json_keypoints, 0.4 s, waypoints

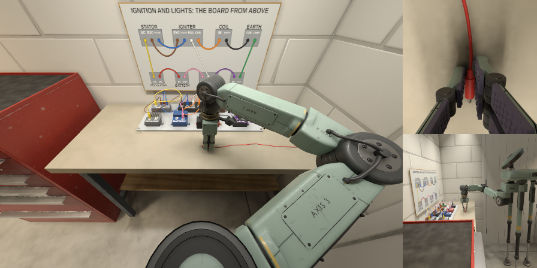R 625 -29 19, 0 0 -100, -100 2 0, 11. Base. Head 0 43. Camera 239 0 440, 73 0 -68, 0 -100 0
{"arm": {"points": [625.0, -29.4, 138.6, 639.9, -29.9, 18.6, 609.4, -29.1, 18.7]}, "base": [0.0, 0.0, 0.000], "head": [0.001, 0.750]}

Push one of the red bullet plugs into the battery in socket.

{"arm": {"points": [604.9, -20.3, 209.4, 644.7, -17.5, 95.8, 626.2, -23.3, 90.9]}, "base": [0.1, 0.0, 0.000]}
